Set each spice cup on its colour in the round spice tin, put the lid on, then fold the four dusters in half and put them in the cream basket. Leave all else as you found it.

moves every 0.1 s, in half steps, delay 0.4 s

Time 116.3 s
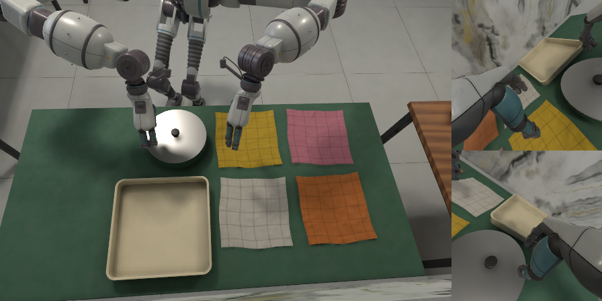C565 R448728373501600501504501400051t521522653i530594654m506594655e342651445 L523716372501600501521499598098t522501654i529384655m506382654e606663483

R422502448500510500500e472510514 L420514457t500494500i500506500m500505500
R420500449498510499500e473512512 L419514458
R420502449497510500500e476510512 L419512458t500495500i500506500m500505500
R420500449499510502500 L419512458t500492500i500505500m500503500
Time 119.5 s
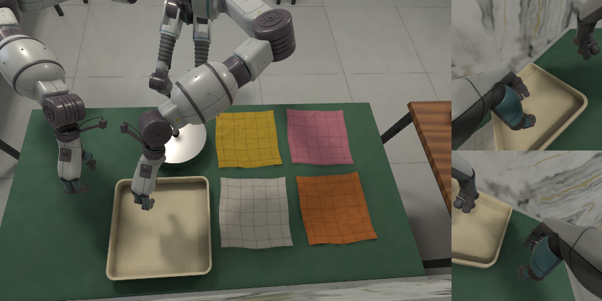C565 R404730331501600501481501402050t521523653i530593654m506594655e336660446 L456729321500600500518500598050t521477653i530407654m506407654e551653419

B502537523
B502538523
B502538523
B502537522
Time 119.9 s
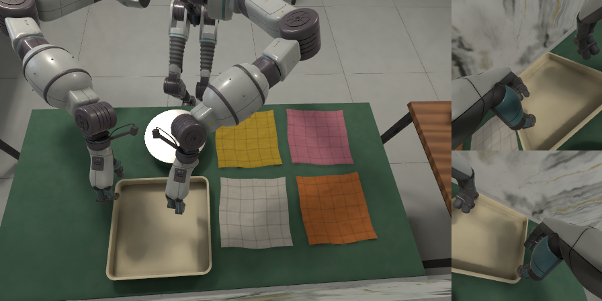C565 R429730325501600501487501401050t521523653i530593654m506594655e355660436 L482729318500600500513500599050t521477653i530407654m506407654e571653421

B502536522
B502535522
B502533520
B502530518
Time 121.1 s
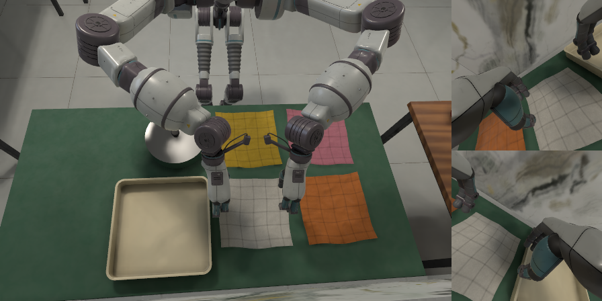C565 R513730317500600501505501400050t521523653i530593654m506594655e420660413 L566729320500600500495500600050t521477653i530407654m506407654e635653437

hold
R498506499 L498504499
R501514498 L501514498
R501526498500502500500 L502526494500502500500
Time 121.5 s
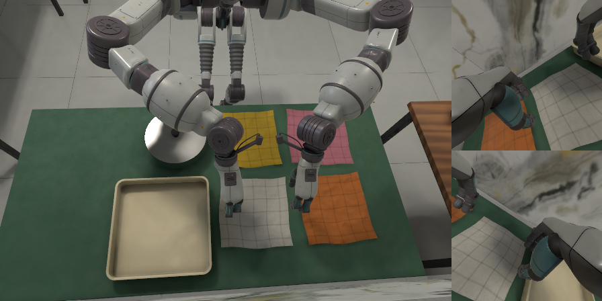C565 R521730317500600501507501400050t521523653i530593654m506594655e426660411 L574729321500600500493500600050t521477653i530407654m506407654e641653439

R498536496 L500534493e504532491
R498546493502502501500 L497542490500502500500e507548488
R498552493502502501500 L498550489502502501500e502544487
R498554493500502500500 L500552490502504501500e495534484
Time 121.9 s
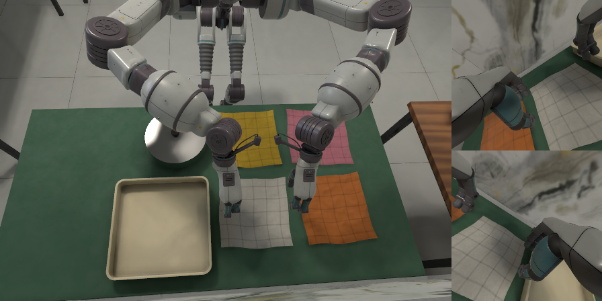C565 R520731317500600500506500400050t521523653i530593654m506594655e426661411 L573730320500600500493500600050t521477653i530407654m506407654e640653438

R496554495500504500500 L498550489e492524487
R496554495 L497552490500502500500e491526486
R498552493500502500500 L497550490501502498500e491528486
R496546495500502500500 L499546492
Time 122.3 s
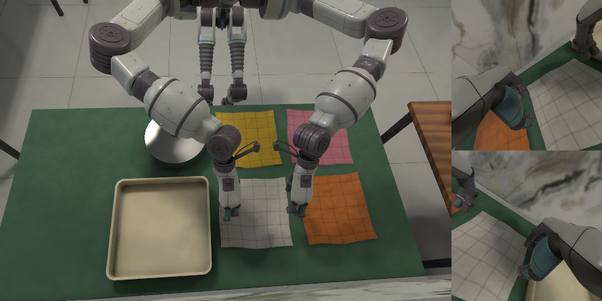C565 R520740316500600501505501400050t521523653i530593654m506594655e427665410 L573739319500600501495499600050t521477653i530407654m506407654e641661436

R498540496500502500500 L498538493500502500500
R498534499 L500532497
R500522497 L501522498
R500516500 L501518498
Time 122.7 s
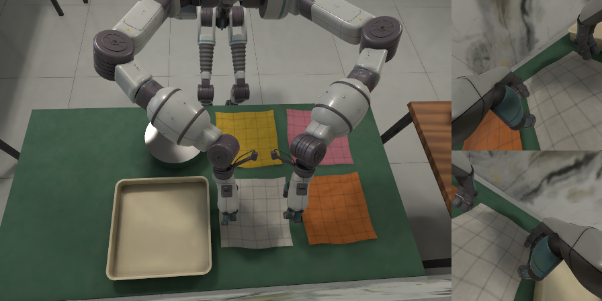C565 R519752315500600502503502400050t521523653i530593654m506594655e428671408 L573750316500600502497498600050t521477653i530407654m506407654e639667433

R500516500 L500514500
R500512500 L500512500
R500510500 L500510500
R500510500 L500508500
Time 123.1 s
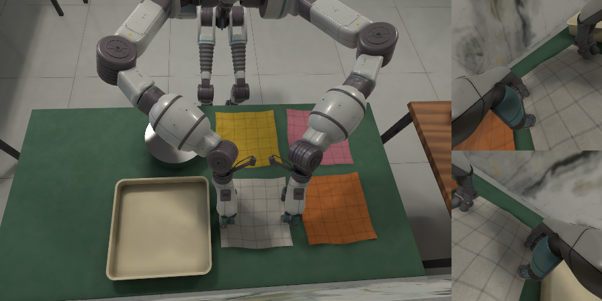C565 R519759314500600502502502400050t521523653i530593654m506594655e429675407 L573757315500600502498498600050t521477653i530407654m506407654e638670431

R500510500e503496500 L500508500500502500500
Rm500500501
hold
R500510500503502500500
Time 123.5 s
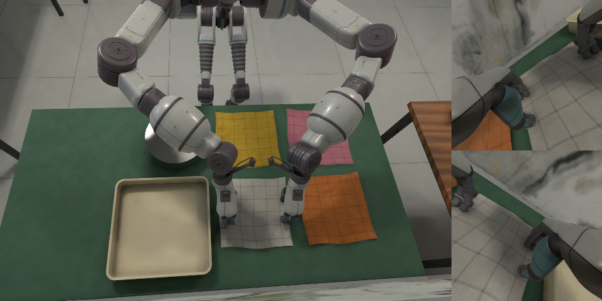C565 R519761314500600501502501400050t521523653i530593654m506593654e429676407 L573759315500600502498498600049t521477653i530407654m506407654e638671431

Li500500501m499500501
hold
Rt500502500i500499500m500499501 Lt500498500i500501500m500501500
R499508502t500504500m500499500 Lt500496500i500503500
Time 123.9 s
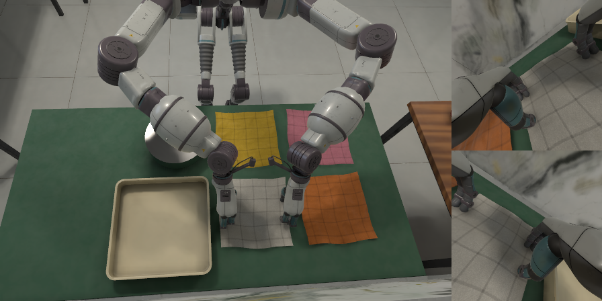C565 R519761314500600501502501400050t521523653i530593654m506593654e429675407 L573759315500600501499499600049t522477653i530407654m506407654e638672431

Rt501513498i500493499m500496499 L501506498t500489499i500507499m500504499
R500508500t502523495i500486497m500492498 Lt501480496i500514498m500507499
Rt502527493i500482497m500489498 Lt502472492i500520495m500511497
Ri500486497m500489498 L500504503t502481495i500515496m500509498
R500504503t500509498i500492499m500492499 Lt499512504i500495502m500498502
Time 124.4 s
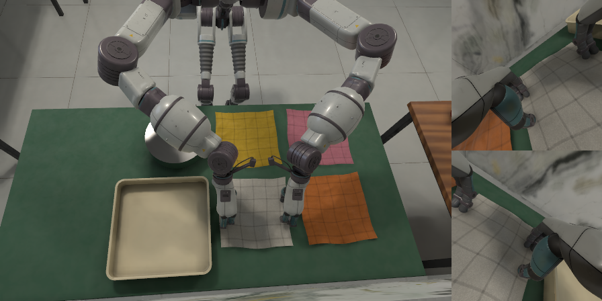C565 R519761314500600501501501400048t522524653i530593654m506593654e429675407 L572759315500600501499499600048t522476653i529408655m506408654e638672431

Rt498480506i500510503m500501502 Lt498520506i500488504m500496503
Rt498480507i500510504m500504503 Lt498516504i500492503m500497502
Rt498485505 Lt499505501m500500501
Rt499497501m500501501 Lt500498500i500500501
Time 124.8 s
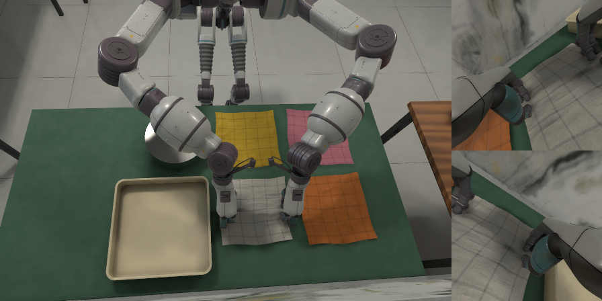C565 R519762313500600501501501400009t524551647i530575651m506585652e429675407 L573760315500600501499499600008t523450647i529425651m506418652e638672431

Ri500500501m500497501 Lt500498500i500499500
Rt500507499i500499500m500499500 Lt501491498i500504499m500502499
Rt501513497i500495498m500498499 Lt501485497i500508498m500504499
Rt502518495i500492497m500496498 Lt502479494i500513496m500506498
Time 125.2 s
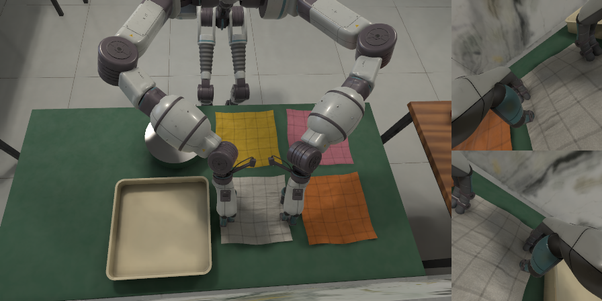C565 R519761314500600502501502400026t522535653i530581654m506584654e429675407 L573759316500600501499499600031t521468653i529417654m506416654e638672431

Rt502520494i500489497m500495499 Lt502478492i500515495m500508497
Rt501515495i500491498m500495499 Lt502484494i500512496m500507498
Rm500495499 Lt501493498i500506499
Rt498482505i500508503m500502502 Lt498520507i500489504m500496503
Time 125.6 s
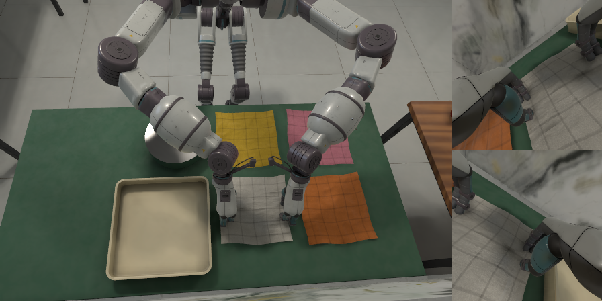C565 R519762314500600502501502400020t522540652i530578654m506582653e429675407 L573760315500600501499499600020t522459652i529420654m506418654e638672431

Rt499486505i500507503 Lt499512505i500495502m500496502
Rt500495503i500501501m500501501 Lt500502502i500501500m500500501
Rt501511497i500494498m500498500 Lt501489497i500507498m500504499
Rt502519494i500489496m500495498 Lt501487496i500508498m500505499
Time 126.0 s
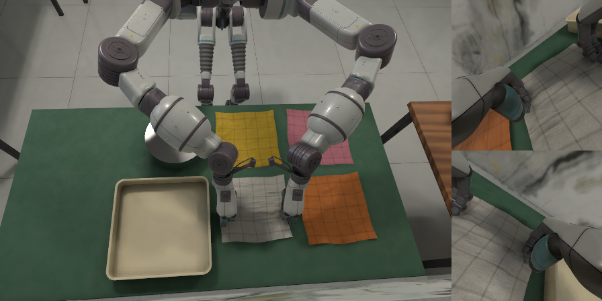C565 R519762314500600502501502400000t523556648i530570652m506578652e429675407 L573760315500600502499498600000t523443647i530430651m506426651e638672431

Rt502518493i500488496m500494498 Lt502485494i500510497m500506498
Rt501514494i500491497m500494498 Lt502486495i500510497m500505499
Rt502514494i499490497 Lt502487494i500511496m500505499
Rt502515494i499489496m500495499 Lt502487494i499512495m500504499
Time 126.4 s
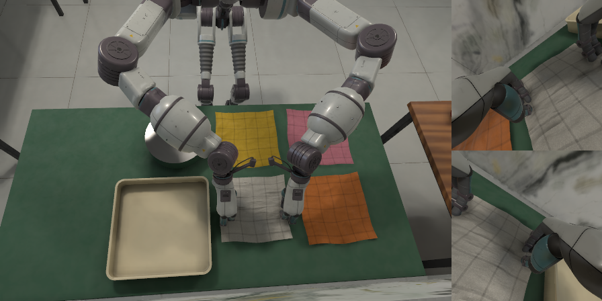C565 R519762314500600502501502400006t522549651i530573653m506578653e429675407 L573760316500600502499498600003t522450651i530429652m506424653e638672431

Rm500495499 Lt503486494i499513495m500503499
Rt503516493i500488495
Ri500487495m501495498 Lt500511505i500497502m500497503
Rt503516493 Lt500508505i500499502m500499504
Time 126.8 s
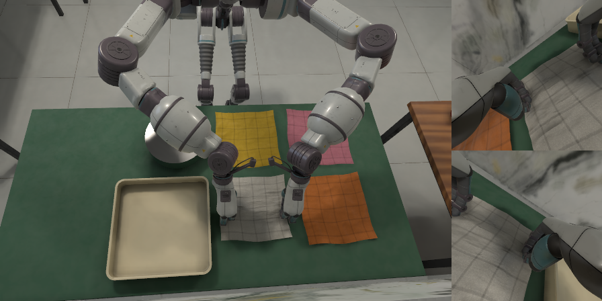C565 R519762314500600502501502400000t522556649i530568652m506574652e429675407 L573760315500600502499498600000t522443648i530431653m506431651e638672431

Rm500495498 Lt500506504i500500502m500500503
Rt503517493m500496499 Lt500500502i500502501m500503501
Ri499487495 Lt500497500i500505500m500505500
Lt500496500i500506500m500505500
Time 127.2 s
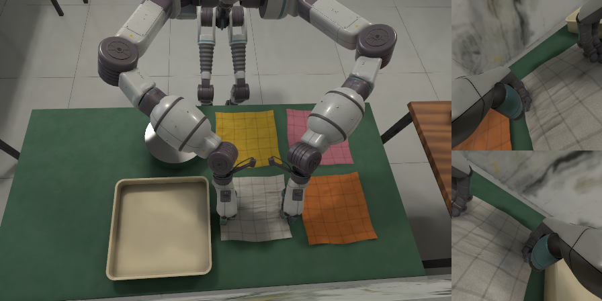C565 R519762314500600502501502400000t522556649i530568652m506572652e429675407 L573760315500600502499498600000t521443649i530431653m506432652e638672431

Ri499486495m500496499 Lt500496500i500506500m500506500
Rt503517493 Li500507499m500505500
Lt501488496i499510496m500505498
Rt504518492i499485494m500496498 Lt503476490i499518492m501508495
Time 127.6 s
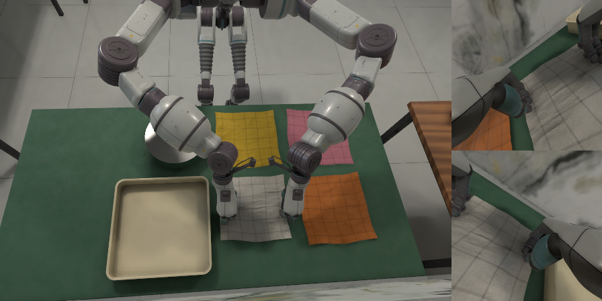C565 R519762314500600502501502400000t521557649i530568653m506571652e429675407 L573759315500600501499499600000t521449653i530432655m506433655e638672431

Rt504519492 Lt504468486i498522490m501510494
hold
hold
Rm501496499
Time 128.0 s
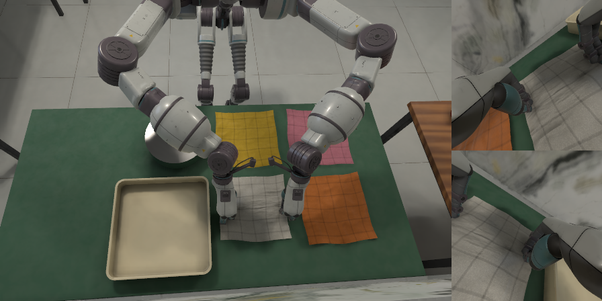C565 R519761314500600502501502400000t521557650i530568653m506570652e429675407 L572759315500600501499499600000t521448654i530436655m506439655e638672431

hold
Ri499484493
Rt504519491m500496498
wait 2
R500502500 L498502499
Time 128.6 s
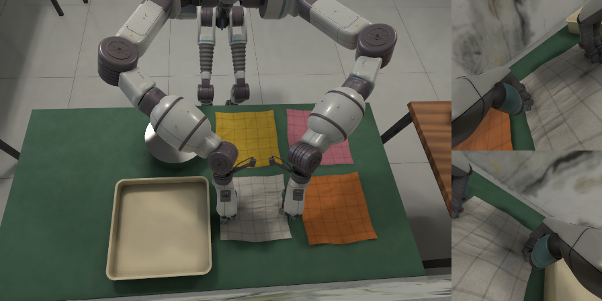C565 R519761314500600502501502400000t520557650i529568653m507569652e429675407 L573759315500600501498499600000t520444653i532436655m505440654e638672431

R500498500 L498498499
R498492499 L500492500
R498484499 L500484500
R500478500 L500478500
R502476501 L499476502
R500476500 L500478500
R500478500 L500480500t501504500i497500499m501496501
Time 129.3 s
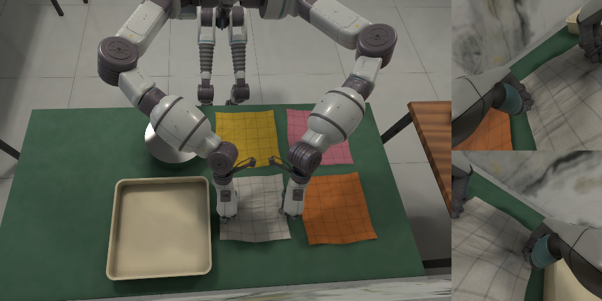C565 R519761314500600502501502400000t520558650i529568653m506567651e429675407 L573759315500600502499498600000t520444653i532436655m505440654e638671431

R500484500 L500486500
R500492500 L500490500
Lt502494498i499506498m500500499
R498500499 Lt502489496i500508497m500503498
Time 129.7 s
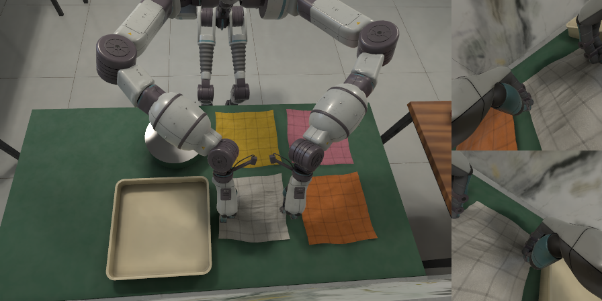C565 R519756314500600502501502400000t520558650i529568653m506567651e429673408 L573754315500600502499498600000t520444653i532436655m505440654e638669432

Lt502493498i500505498m500501499
Lt501499499i500502499m500499500
Lm500500501
Lt501498499m500501500
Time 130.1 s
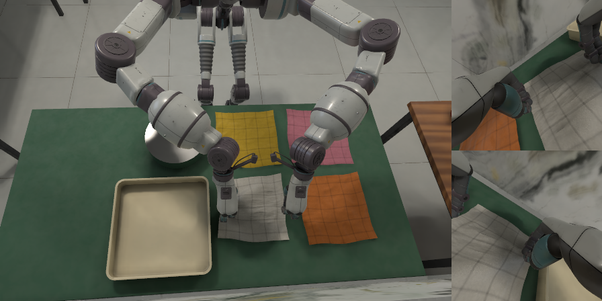C565 R519754314500600502501502400000t520558650i529568653m506567651e428672408 L573751315500600502499498600000t520448653i530435655m506436654e639668432

R502500501
L502500501
hold
hold
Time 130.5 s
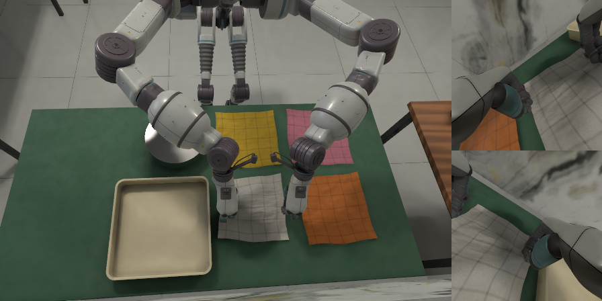C565 R519754314500600502501502400000t520558650i529568653m506567651e428672408 L573752315500600502499498600000t520448652i530435655m506436654e639668432

hold
hold
hold
L497502500t501498500i500501500
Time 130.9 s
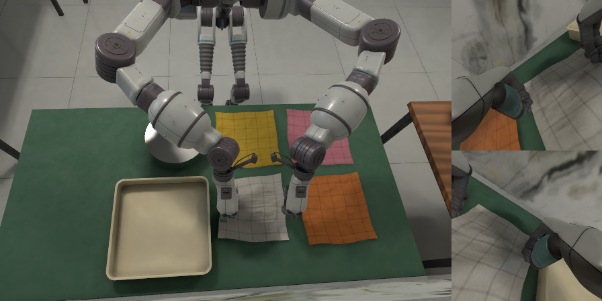C565 R519754314500600502501502400000t520558650i529568653m506567651e428672408 L573752316500600502499498600000t520448652i530435655m506437654e639668432

Lt501501500i500499500m500498500
L496502502502498501500t501503500i500498500m500497500
L495502504t501508500i500493500m500493500
L495502504t501504500i500497500m500497500
L495502504501500498500t500505500i500495500m500495500
L495502504
L493502502t500506500i500494500m500493500
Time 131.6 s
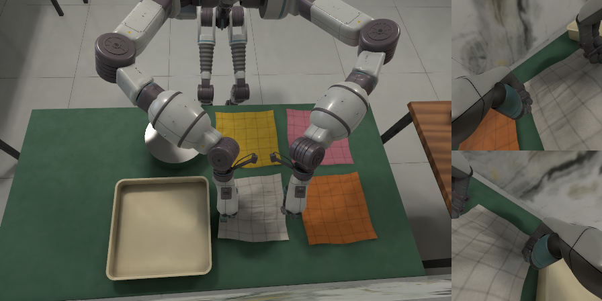C565 R519754314500600502501502400000t520558650i529568653m506567651e428672408 L572752316500600502498498600000t520450652i530433655m506435654e638668432

L496502502502498501500t501503500i500498500m500497500
L496502502t501504501i500496500m500495501
L495502504
L493502502503500500500t500505500i500495500m500494500
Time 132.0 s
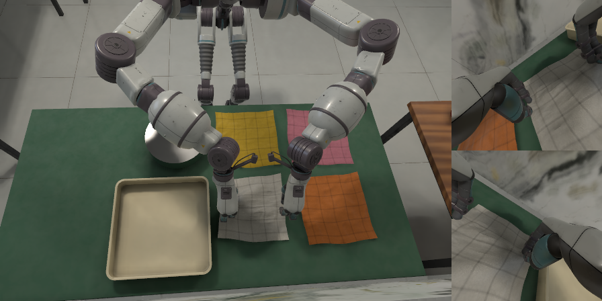C565 R519754314500600502501502400000t520558650i529568653m506567651e428672408 L571752317500600503498497600007t520456652i530428655m506429654e638667431

L493500502t500501500i500499500m500499500
L495502504t500504500i500496500m500496500
L495502504t500502500i500499500m500499500
L495502504502498501500t500505500i500495500m500495500e501510498
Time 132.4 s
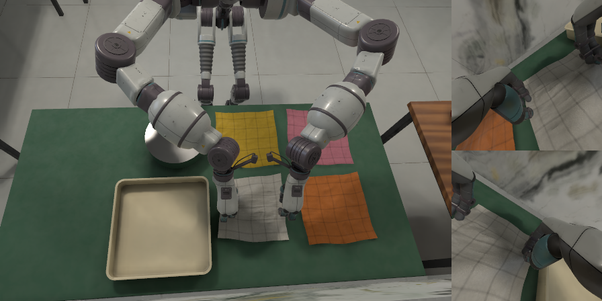C565 R519754314500600502501502400000t520558650i529568653m506567651e428672408 L570753317500600504497496600017t521460653i530424655m506424655e637667431

Re502494501 L495502504t500501500i500499500m500499500e500512497
L496504502t500504500i499496500m500496500e500508497
L494500501500500500500t500501500i499499500m500499500e500508497
L496508502t500505500i500495500m500495500
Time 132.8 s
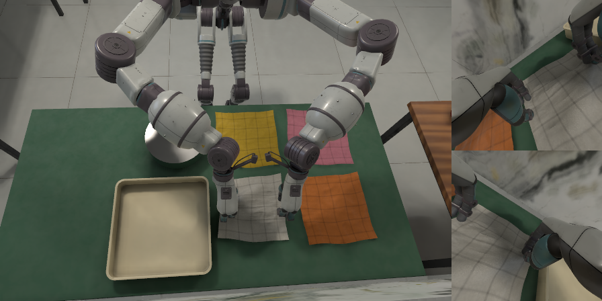C565 R519754314500600502501502400000t520558650i529568653m506567651e428672408 L569753318500600505497495600024t521464653i530420655m506420655e637667431

L499512502t501507500i500493500m500493500
L500514500t501510500i500490500m500490500
L500516500t500510500i500490500m500490500
L500516500t500507500
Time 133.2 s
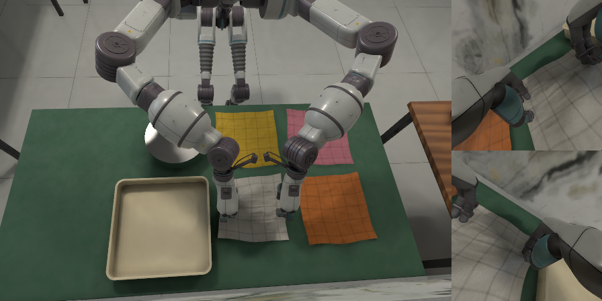C565 R519754314500600502501502400000t520558650i529568653m506567651e429671408 L568754318500600506496494600030t521467653i530417655m506417655e637669430

L500514500
L500514500e503514500
L500514500e503514500
L500512500e498510496
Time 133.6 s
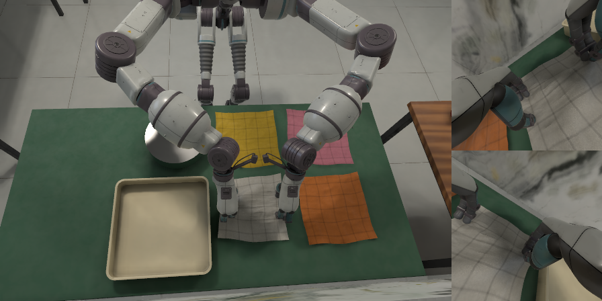C565 R519754314500600502501502400000t520558650i529568653m506567651e429671408 L568757318500600506496494600052t521478653i530406655m505406655e637671430

L500510500e500504500
L502510501503500500500e500504500
hold
hold
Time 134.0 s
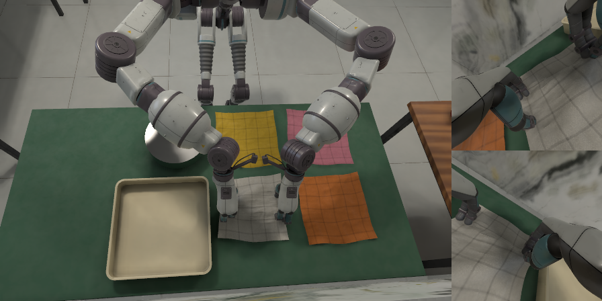C565 R519754314500600502501502400000t520558650i529568653m506567651e429672408 L567759318499600505496495600055t521480653i530405654m505404654e637673430

hold
Lt500498500i500501500m500501500
Lt500496500
Lt501492500i500504500m500502500
Lt501484498i500510499m500505499
